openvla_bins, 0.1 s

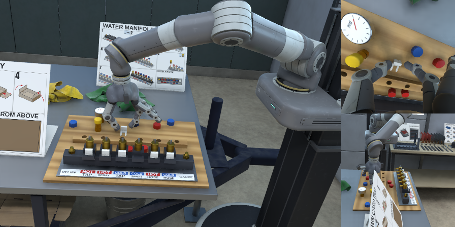R -171 39 1241, -3 85 52, 94 -16 31, 32, tips 0 -29 176, 30 124 157, 0 26 178, -30 124 157. Camera 707, 10 -86 -49

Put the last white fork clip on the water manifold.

128 128 128 128 128 128 39 128 128 128 128 128 128 128 128 128 128 128 128
